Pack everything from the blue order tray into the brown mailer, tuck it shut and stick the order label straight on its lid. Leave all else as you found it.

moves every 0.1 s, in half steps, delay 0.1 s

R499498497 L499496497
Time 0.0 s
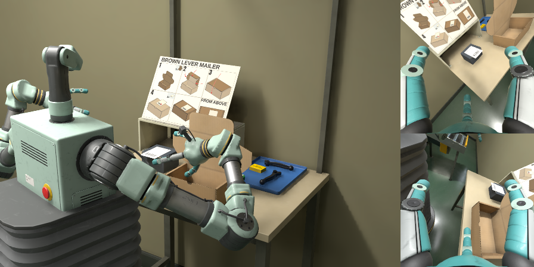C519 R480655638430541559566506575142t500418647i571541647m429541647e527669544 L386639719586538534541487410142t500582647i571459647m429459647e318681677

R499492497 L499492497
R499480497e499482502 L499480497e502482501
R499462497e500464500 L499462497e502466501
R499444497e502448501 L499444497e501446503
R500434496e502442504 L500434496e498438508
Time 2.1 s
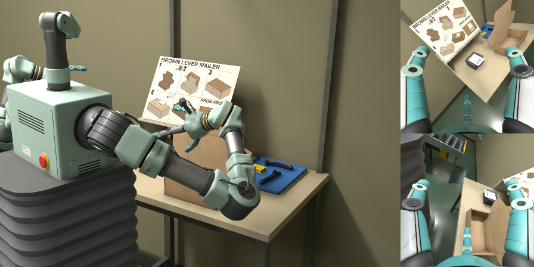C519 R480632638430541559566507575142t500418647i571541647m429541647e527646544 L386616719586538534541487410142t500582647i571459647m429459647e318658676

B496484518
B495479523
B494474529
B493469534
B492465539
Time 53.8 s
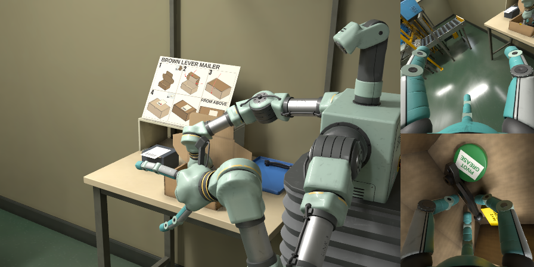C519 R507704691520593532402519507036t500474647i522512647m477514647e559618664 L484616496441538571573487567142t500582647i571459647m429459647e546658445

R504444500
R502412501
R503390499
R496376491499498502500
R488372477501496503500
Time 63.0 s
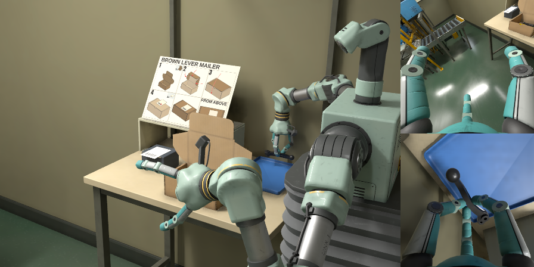C519 R588694751500600500400500503011t500489644i517508647m491504645e628610698 L485616497441538571573487567142t500582647i571459647m429459647e546658445

R469460498511510493500e479470500
R445450496520516486500
R424448495527522481500t501502499m509505497
R413452491533524480500
R408454488534524481500
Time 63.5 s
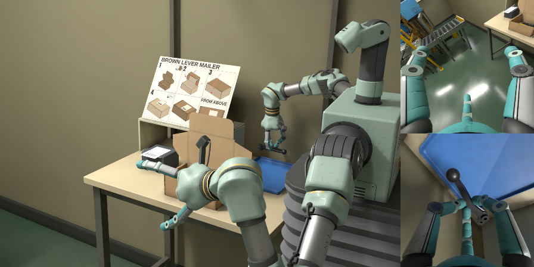C519 R578686751509599512401508514011t500489645i517508647m490504645e623605698 L485616497441538571573487567142t500582647i571459647m429459647e546658445

R409454482536522482500
R407448477538520483500e405482477
R412436465540514484500e414484478
R416422454540510484500t501502499i481490489e423476474
R429410443537502484500
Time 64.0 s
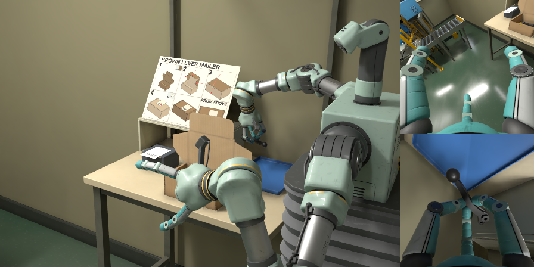C519 R558674747526590536406514532011t500489645i517508647m491504645e604600695 L484616497441538571573487567142t500582647i571459647m429459647e546658445

R441400434531496486500
R455396426524490486500
R464394422517488487500
R472394421511484485500e470436476
R472396421506484485500
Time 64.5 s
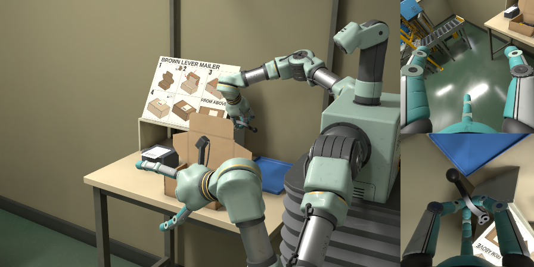C519 R546652732532577555406517530011t500488645i517508647m490504645e594587690 L485616496441538571573487567142t500582647i571459647m429459647e546658445

R468398419504482486500
R462402418501482487500
R453406417497482485500
R441414418493484484500t501502499i481491489
R425426422489488487500
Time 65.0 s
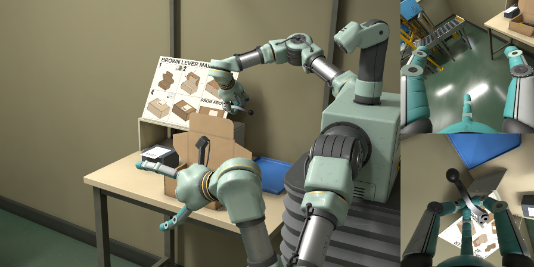C519 R537631715532573561405528517011t500488645i517508647m490504645e588572682 L485616496441538571573487567142t500582647i571459647m429459647e546658445

R411442426485490489500
R403464432481492493500
R400484438479494497500
R406510446477498500500
R414530453477502503500
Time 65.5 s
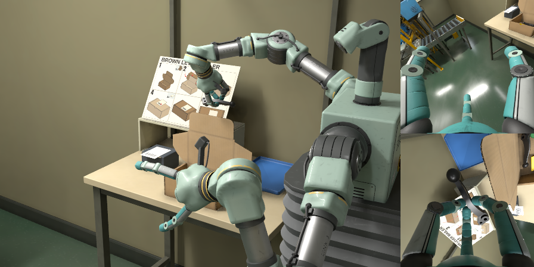C519 R518622700533577554407535508011t500489645i517509647m490504645e569567666 L484616496441538571573487567142t500582647i571459647m429459647e546658445

R428558461477504508500t501502499m509504497
R440582463478506515500t501501499
R458604469477510519500t501501499
R477618473481512521500t501502499
R494626478483512522500t501502499
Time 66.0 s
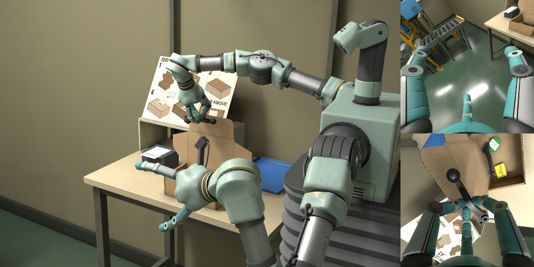C519 R500638689529588537404529506011t500488644i516509647m490504645e554582655 L484616496441538571573487567142t500582647i571459647m429459647e546658445

R507628481484512523500t501502499
R513628482485512522500t501502499
R516628484486512520500t501502499
R519628488487512518500t501502499
R519626490491512516500t501502499
